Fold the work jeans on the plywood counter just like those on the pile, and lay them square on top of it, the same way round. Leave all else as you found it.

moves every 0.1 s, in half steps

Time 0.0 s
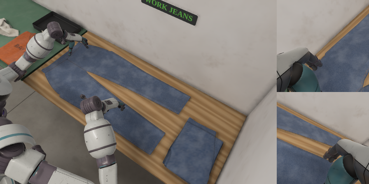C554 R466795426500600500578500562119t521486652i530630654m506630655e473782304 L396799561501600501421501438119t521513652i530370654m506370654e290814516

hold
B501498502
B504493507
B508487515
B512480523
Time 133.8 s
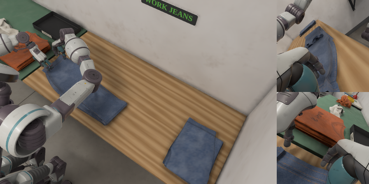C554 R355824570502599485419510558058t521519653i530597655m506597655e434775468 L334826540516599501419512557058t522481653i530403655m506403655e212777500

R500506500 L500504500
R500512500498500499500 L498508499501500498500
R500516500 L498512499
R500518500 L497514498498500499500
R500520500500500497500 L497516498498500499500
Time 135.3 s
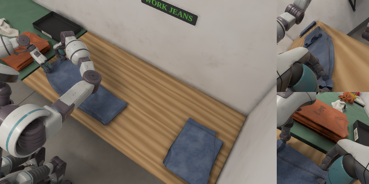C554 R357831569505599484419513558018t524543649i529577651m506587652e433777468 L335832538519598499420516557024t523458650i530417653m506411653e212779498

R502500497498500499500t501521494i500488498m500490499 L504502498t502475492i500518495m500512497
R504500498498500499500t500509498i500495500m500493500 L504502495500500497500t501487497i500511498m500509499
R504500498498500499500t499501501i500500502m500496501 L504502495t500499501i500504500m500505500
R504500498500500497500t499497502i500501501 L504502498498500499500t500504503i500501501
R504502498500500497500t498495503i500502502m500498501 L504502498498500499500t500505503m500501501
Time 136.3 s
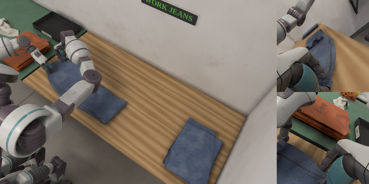C554 R359831568508598481420518557022t521538653i530579655m506580655e434775468 L337831536523597497420520557021t522461653i530420655m506420655e212780498

R505506496498500496500t501512497i500493498m500496499 L503504500t500491498i500506499m500503499
R507506498495500496500t502524493i499485495m500492497 L504506498496500495500t502477493i500515495m500508497
R506504499495500496500t504534487i499479492m501489496 L507506498496500495500t504465486i500521492m501511495
R504502498496500495500 L506502499496500495500
hold
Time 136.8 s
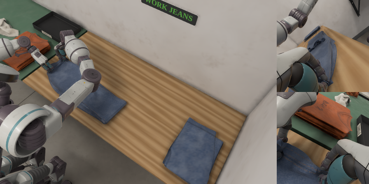C554 R360831567512597479421522557001t522551650i529572653m507573653e433774469 L338832536526596494421525556000t522448650i530428653m506427652e212781497

R503502500t503524489i500483493m500493497 L501502498498500499500i499516494m500506498
R503504500498500499500 L501502498498500499500t503477490m500507498
Rt503524489i500482493m500492497 Li499517494
R502502501t503525489 Lt504476489i499518493m500508497
Lt504475489m500508497
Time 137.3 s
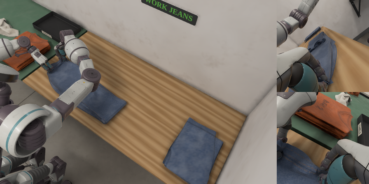C554 R360831567512597478421523556000t523551650i530572653m506573653e433774469 L338832536527596494421526556000t521448650i529428653m506428653e212782497

Ri499481493m500492497 Li499519493
Lm501508497
Rt503525489 Lt504474488
Rt503526488m500492496 Li501519492m501509497
Ri499480492
R503502500m501491497
R504496498 L502494497502500504500t504473488i498519492m500509496
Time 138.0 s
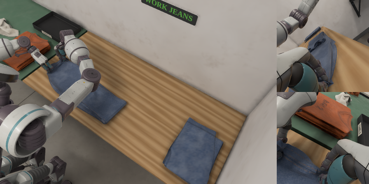C554 R360831567512597478421523556000t522551651i528571653m506571653e433774469 L338832536527596494421526556000t522448651i531429653m506429653e212782497

R507486498t504527488 L504484495505500506500
R511476495502500501500 L509474492505500506500
R513468492502500504500 L513466492504500505500i500520492
R518462486505500506500t503525490i501481493e536490484 L519460487504500505500
R525458483505500506500t504528488i501479492m500491496e545488479 L525456483505500506500
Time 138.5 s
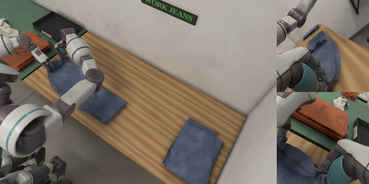C554 R363824565509598481420519557000t522551651i529571654m506571653e438772467 L341824534521598498420519557000t521448651i530429654m506429653e213780499

R531454478504500505500e548488475 L529454477502500507500t505472487e516492519
R535454476504500505500t503529487i500478491e547486477 L533454475502500504500m501509496
R535452476502500504500m500491496e543488475 L535454476502500504500
R532458476501500506500e539490477 L534460478502500504500
R521476485m501491496e523496485 L521474485
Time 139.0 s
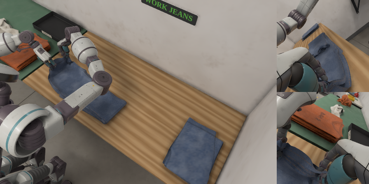C554 R372812558505599484419513557000t523552652i533570654m505570653e450769461 L350812528517599501419514557000t521448651i530429654m506429653e219779504

Rm501491496
Rt502526488i496480492m501492497
Rt501520492i496485494m500494498
Rt500513495i497489496m500496499
Rt501511496i500490497m500497499
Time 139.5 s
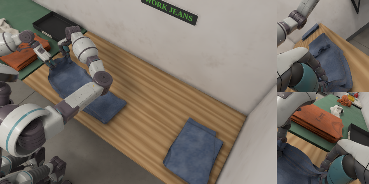C554 R372812558505598483419514557000t521551652i529571654m506570654e451769460 L350812527517598500419514557000t521448651i530429654m506429653e219779505

R504498498
Ri500489496
hold
R500500500
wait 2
R510488493 L512488491
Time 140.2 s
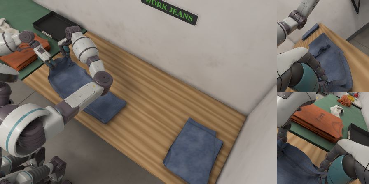C554 R372812558505598483419514557000t522551652i530570655m506570654e451769460 L350812527517598500419514557000t521448651i530429654m506429653e219779505

R521478485502500501500 L522476484502500501500
R529470481t501514495i499488496m500496498 L527470480
R530470480502500501500t501513495i499490496 L530470480502500504500
R530466480500500503500t502516494i499487495m500495498 L530468480
R530466480500500503500t502515494i499488495 L530468480500500503500
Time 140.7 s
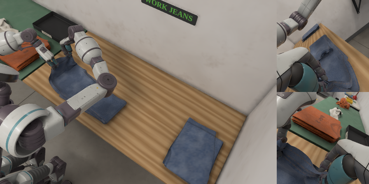C554 R379804554503599485419512558000t522551652i530570654m505570654e458767455 L357805523515599502419512557000t521448651i530429654m506429653e225780509

R531464478502500504500t502516494i499487495 L531466478500500503500
R534464478t502515495i499488496m501496498e533484475 L532462476503500502500
R535462476500500503500t502516494i499487495 L535460473503500502500
R536458474502500501500t502519492i499485494m501494497 L535460473502500504500
R536458474502500504500t503523491i499483493m501493497 L536458474
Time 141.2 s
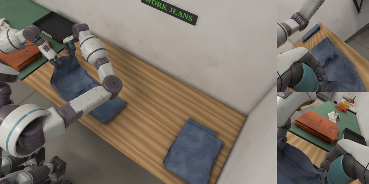C554 R388795547501599487419509558000t521551652i529571655m506570654e467764448 L365795516513599504419508557000t521448651i530429654m506429653e236781516

R538458476502500504500t503526489i500481492m501492496 L538458476502500504500
R539458474502500504500t504529487i500478491m501491496 L540458472
R540454472502500504500t504530486i499477490m500490495 L540454470503500502500e555486530
R540452472502500504500 L538452471503500502500e555480530
R540450472502500504500 L537450473502500504500
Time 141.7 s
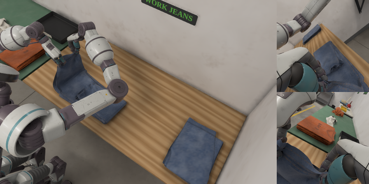C554 R398783540497599489419504558000t520552652i527571654m505569654e475761440 L375783509510599506418504558000t521448651i530429654m506429653e250779524

R538450471e528480468 L540450472502500504500
R542448474502500504500e528478468 L541448471502500504500
R540446472502500504500e526476472 L542448469502500504500
R544448470502500504500 L542448469504500505500
R545450469504500505500 L544452468504500505500
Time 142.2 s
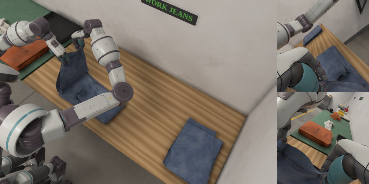C554 R408769533494599492419500558000t519552652i525571654m505569654e482756432 L386769502506599509418500558000t521448651i530429654m506429653e269772531

R546454467504500505500 L546454467504500505500
R550458465504500508500 L550458465505500506500
R554460463506500509500 L554460460507500508500
R560472459506500509500e530504442 L558472458507500510500m500509496
R561488458507500510500e531510434 L559488457507500510500
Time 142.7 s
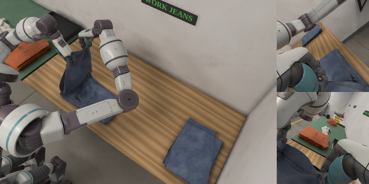C554 R422759523487599497419491558000t519552652i525571654m505569654e490756419 L399759492499599514419491557000t521448651i530429654m506429653e292762536

R561510458508500513500 L559508457509500512500
R560526459508500513500 L558526458509500512500i499520491m501509496
R557536463507500510500 L556534461507502510500
R553540465506500509500 L552540463506502509500
R548546465506500509500 L548544465507500508500
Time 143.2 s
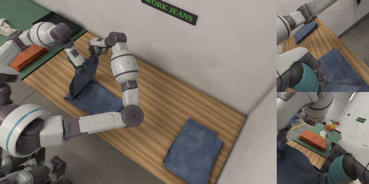C554 R436765513477597504421479557000t519552652i525571654m505569654e496765400 L414766482488597520421478557000t522448651i531430654m506430653e314759535

R545550466504500508500e511530438 L545548466505500506500
R544554468504500508500e509526440 L544552468505500506500
R542554469505500506500 L541556471506500505500e545510486
R541556471504500505500 L541556471505500504500e543510485
R541552471504500505500 L541554471504500505500
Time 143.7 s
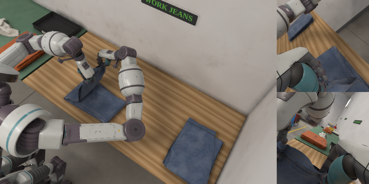C554 R448779505470595509422471556000t519552652i525571655m505569654e498773384 L425779474482595526422470555000t522448651i531430654m506430653e327761531

R541554471504500508500 L540554470504500505500
R544550470504500508500 L541550471504500505500
R541548471505500506500 L541548471505500506500
R541546471504500505500 L541548471506500505500
R538548471504500505500 L538548471505502504500
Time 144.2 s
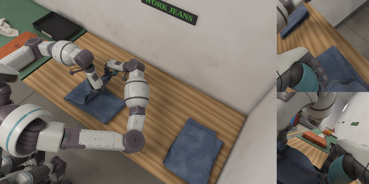C554 R458793497464593513424464554000t519552652i525571655m505569654e498779371 L436793466476592530424463554000t522448651i531430654m506430653e341765525

R538546471504500505500e498510462 L537546473504502505500
R537544473505500506500e497508463 L537544473504500505500
R540542472505500506500 L537542473504500505500
R537542473504500505500 L537540473504500505500
R536540474504500505500 L536542472506500505500
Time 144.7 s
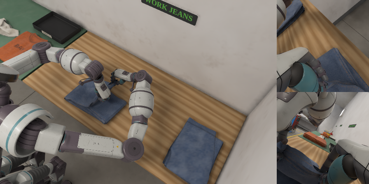C554 R468804490459590516427457553000t519552652i525571655m505570654e496783362 L446804459471590533427457552000t522448651i531430654m506430653e353768518

R535538476504500505500 L535538473506500505500
R535536476505500506500 L533538475505500506500e543498472
R533534475505500506500 L534534478504500505500e542480476
R532532476504500505500 L532532476502500504500e539466481
R531530478 L531528478502500501500e533458485
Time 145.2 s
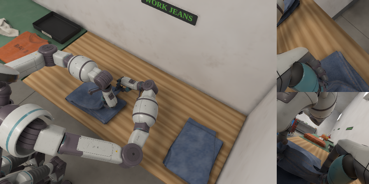C554 R477814484454586521429450550000t519552652i525571655m505570654e495786356 L455814453466586537429450550000t522448651i531430653m506430653e364765511

R531528478499500502500 L530526480e532462484
R530524480 L530522480e529480481
R529520481 L526520482
R517512487 L517512487
hold
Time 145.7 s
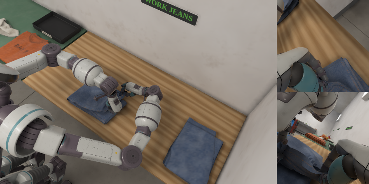C554 R484820479453586520430450550000t519552652i525571655m505570654e494787353 L462820448465586537429450550000t522448651i531430653m506430653e371761507

hold
L497500500
hold
L500500500502500501500
hold
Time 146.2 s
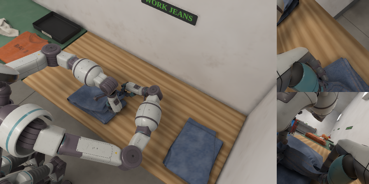C554 R484820479453586520430450550000t519552652i525571655m505570654e494787353 L462820448466586537429450550000t522448651i531430653m506430653e371761507

hold
hold
R507504498 L504504495
R512508494 L509508492
R513508492 L512510491
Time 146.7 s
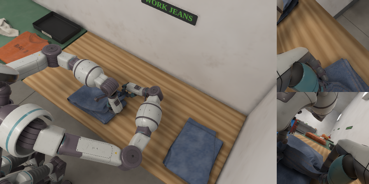C554 R485821478453586520430450550000t519552652i525571655m505570654e494787353 L463821447465586537429450550000t522448651i531430653m506430653e372761506

R510506493 L510508493t504472487i498519492
R508504496t505521491i504482493m501493497 L506504495t503481492i498514495m500505498
Rt503506498i504491497m501498499 Lt501496499i498505499m500501500
R500496500498500496500t502491501i503502500m501504501e506488499 L500498500498500496500t500511502i498495501m500494502
R499494502496500492500t500493502i501500500m501501501 L499496502495500494500t500508502i499498501m500497501
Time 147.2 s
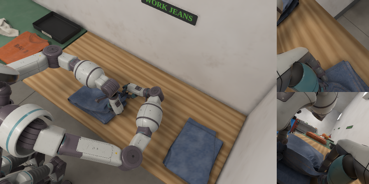C554 R487821477455587519429452551005t521547653i529571654m506572654e495786353 L464821446467587537429451550005t521453652i530428654m506427654e372762505

R499494502496500492500t501491501i501504500m501504500 L498494503493500492500t500512502i500494501m500494501
R497494500495500494500i501503500m500501500 L499494502494500491500t500506501i500498500m500499500
R499494502493500492500t500493500i500505500m500505500 L498496499496500492500t500505500i500496500m500497500
R500494500494500491500t500497500i500501500m500502500 L500496500495500494500t500499500i500500499m500501500
R501494498496500492500t500495499i500503500m500504499 L501494498493500492500t500502500i500497500m500497500
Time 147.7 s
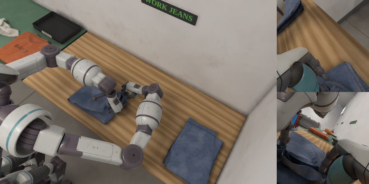C554 R487820477461591515425460553018t521537654i530575655m506577655e496783353 L464820446473591532425459553016t521461654i530424654m505424655e368764508

R505492496495500494500t500498499m500501499 L504492498494500491500t501500500i500499500m500499500
R509490494495500494500t500494499i500505500m500504500 L509490494t500504500i500495501m500496500
R513488489496500495500t500496499m500502500 L513488492498500496500t500501500i500499500m500500499
R519484484498500496500t500496500i500506500m500505500 L518484486496500495500t500504500i500496500m500497500e510490493
R525478483498500496500t500500501i500503500m500503500 L525480483496500495500t500500499i500500499m501500500e515474493
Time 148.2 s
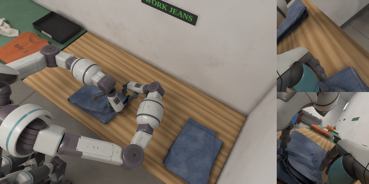C554 R490817474466593512424465554030t521531652i530582654m506581654e497780352 L468817444478593529423465554023t521464654i530420655m505420654e368764509

R529468481495500494500t500498501i500506500m500506500 L529470481495500494500t500504500i500497500m500496500e518468493
R527460480493500490500i500503500m500503500 L528460478493500490500t500501500i500499500m500499500e511462498
R522446484489500485500t500495500i500506500m500506500 L522446484489500485500t500504500i500496500m500496500e495442514
R512436491486500482500t500499500i500501500m500501500 L512436491487500481500t500501500i500499500m500499500e482440524
R499432502485500479500t500497500i500504500m500504500 L498432503484500478500t500504500i500496500m500496500e463442537
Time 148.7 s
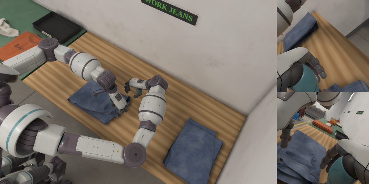C554 R496804470477597503420480557038t521529653i530587654m506587654e499772352 L474804439489597521420479556029t521467653i530417654m506417655e369751510

R490434507485500479500t500494500i500505500m500506500 L491434508484500478500t500507500i500493500m500493500e453458540
R491456508489500487500t500491500i500509500m500509500 L491458508t500510500i500490500m500490500e465480527
Rt500491500i500509500m500509500 L495486504496500495500t501511500i500489500m500489500e483496513
Lt501510500i500491500m500491500
R504504498500500500500
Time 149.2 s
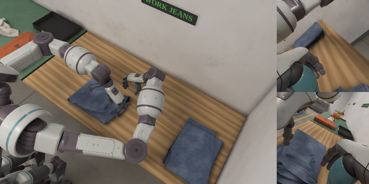C554 R496797471485599498419489558059t521519653i530598655m506598654e500769356 L473797440498599515419489558056t522480653i530404654m506403655e362746516

hold
Lt500501500
hold
R497500500
R497502500 L500502500
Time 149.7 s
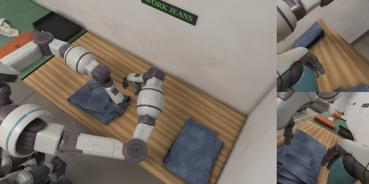C554 R495796471486599498419490558060t521518653i530598655m506599654e500768356 L473797440498599515419489557060t522482653i530402654m506402655e362746516

R497500500
L499500502
hold
hold
R498500496500504500500t501498500i499502500m500501500 L488500509497502500500t500502500i500497500m500497500
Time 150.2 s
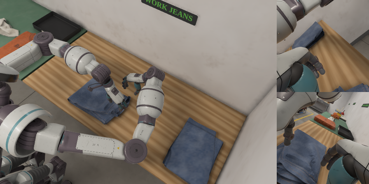C554 R495796471485599498419490558060t521518653i530598655m506599654e500768356 L472797440498599515419489558060t522482653i530402654m506402655e362746516

R493500492500510500500t501494500i499505500m500505500 L477500518494502501500t500506500i500494500m500494500
R487498491500516500500t500491500i500508500m500508500 L467500525494502501500t500509500i500491500m500491500
R482496491500518500500t500492500i500507500 L465498527494504501500
R482498491501520498500 L463498530494504501500
R482502494501522498500m500502500 L461500533494504501500
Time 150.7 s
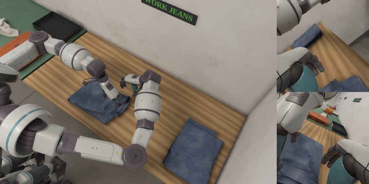C554 R491796469486599500429491570077t521509653i530607655m506606654e500766347 L463796447498599510421492560078t521491653i530393654m506393655e353749522

R481500496500522500500 L456500537492504501500e448512527
R478502496500522500500 L453500540492504501500e443510527
R475502497503524500500 L452500542492504501500e441514526
R474502498503526500500 L452502545492506501500e441520523
R472502497500528500500 L450502548490506503500e439520522
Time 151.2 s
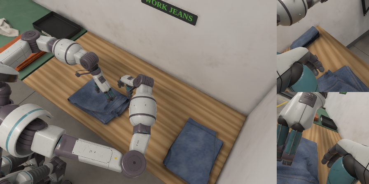C554 R485797468487599503447491584078t521509653i530607655m506607654e499762337 L451797458498600503424497565078t521491653i530393654m506393655e337753529

R473500500500528500500 L451502551490504503500
R473502500501528498500 L451504551490504503500
R472502502503528500500 L451504553492506501500
R470504500503530500500 L450506555492506501500
R470504500500530500500 L451506556490506503500e439514512
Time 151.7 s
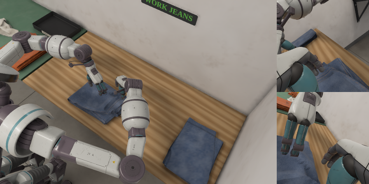C554 R477797469489599506472491595078t521509653i530607655m506607654e498757329 L437798472497600495427502568078t521491653i530393654m506393655e319760533

R469504502498530499500 L454506556490506503500
R470502503501530498500 L456506557490506503500
R471502506501530498500 L457510558490504503500
R469502505501530498500 L460508558492504501500
R469504505501530498500e502498504 L463510557493506502500e459510502
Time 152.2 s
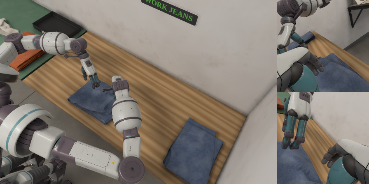C554 R469798470492599509499491600078t521509653i530607655m506607654e497756327 L426799486496599486430507571078t521491653i530393654m506393655e305765535

R471504506501530498500e503502510 L466510557493506502500e467506501
R472504507501530498500e503510517 L471512556493504502500e473508500
R472504507498530499500 L476512557492504501500e478512499
R472504507498530499500 L480512555492504501500e484512498
R471504509501528498500 L485514551493504502500e494508498
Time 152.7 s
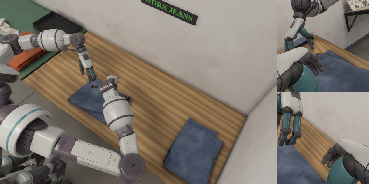C554 R462799472496599511527491596078t521509653i530607655m506607654e498759332 L419802501495598480433512574078t521491653i530393654m506393655e297768535

R472504507501526498500 L490514547496504502500
R475504507500526497500 L495514544496504502500
R477502508500526497500 L503512540496504502500
R477502511498524499500 L505510534496502502500
R478502509498522499500 L504506518
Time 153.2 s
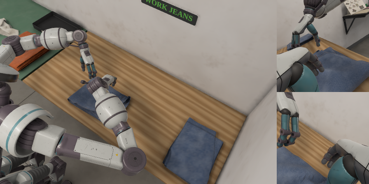C554 R456800474499599512548490587078t521509653i530607655m506607654e499767342 L419806511493597475435514575078t521491653i530393654m506393655e299770534

R480502507500520497500 L501502506500500500500
R481502506500520497500 L500500500
R481504506498518499500
R484504505498516499500
R488504506498514499500
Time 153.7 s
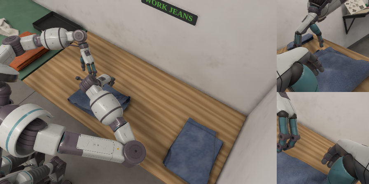C554 R451800476502599512562490577078t521509653i530607655m506607654e499774354 L419806511493597476435514575078t521491653i530393654m506393655e299770534

R492502504
hold
hold
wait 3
L503500500
R503500500
